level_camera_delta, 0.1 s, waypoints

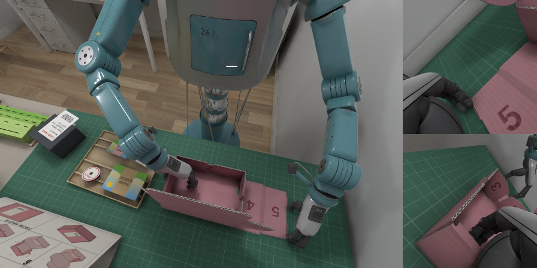R -69 609 183, -9 99 -14, 97 6 -22, 58, tips 15 9 125, 21 81 126, 4 84 125. L 282 614 58, -2 100 3, 29 -3 96, 68, tips 15 -5 125, 19 -88 125, 4 -88 125. Base. Camera 630, 1 86 52, 100 -1 0

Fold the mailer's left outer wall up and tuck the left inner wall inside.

R493515502501500505498t500500500i500500500m500500500 L494490502498498534499t500500500i501501500m500500500 B500500500
